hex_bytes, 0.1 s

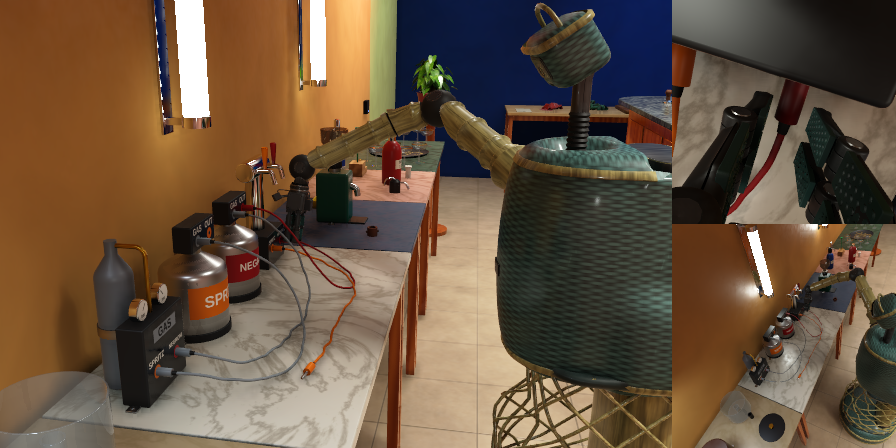R -146 649 2104, -14 97 -18, 20 20 96, 30. Base. Camera 722, 0 28 96, 100 0 0

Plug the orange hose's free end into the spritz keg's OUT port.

7997C77788047F67A4BBC800800800
